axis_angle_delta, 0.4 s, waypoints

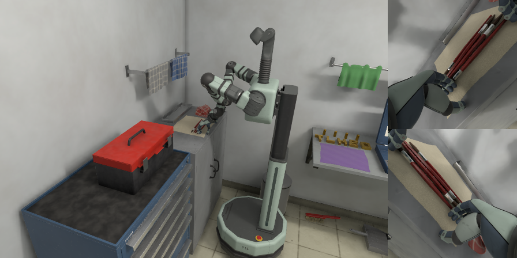R 400 -173 912, 0 0 -100, 100 -4 0, 34, tips 12 16 104, 17 63 105, 3 63 105, -10 63 102. L 404 27 913, 0 0 -100, -100 0 0, 33, tips 12 -16 104, 17 -62 106, 3 -62 106, -10 -63 102. Base. Camera -88 1589 1734, 31 -85 -44, -94 -35 2

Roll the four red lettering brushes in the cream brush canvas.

right position: -0.1 0.0 -0.2; rotation: -0.10 0.99 0.09 0.4; gripper: 3.0; thumb: 0.0 0.3 0.0; index: 0.0 -0.3 0.0; middle: 0.0 -0.3 0.0; ring: 0.0 -0.4 0.0
left position: -0.1 0.0 -0.2; rotation: 0.23 0.97 -0.07 0.3; gripper: 2.8; thumb: 0.0 -0.4 0.0; index: 0.1 0.4 -0.1; middle: 0.0 0.4 0.0; ring: 0.0 0.4 0.0
base: 0.0 0.0 0.0
